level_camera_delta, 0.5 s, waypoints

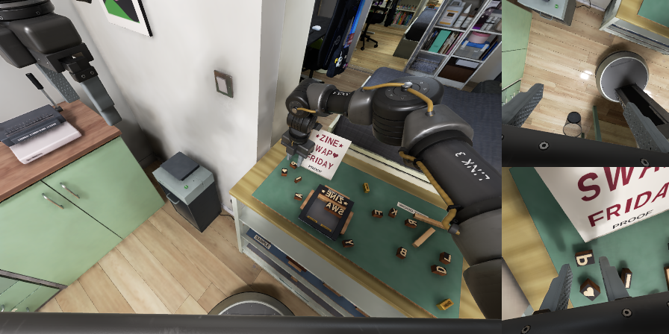R 171 579 516, 7 100 7, 71 0 -70, 37. L -266 184 286, 0 100 0, 85 0 -53, 110. Camera 633, 0 77 64, 100 0 0

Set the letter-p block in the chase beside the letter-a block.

R500518500500501500500 L500500500
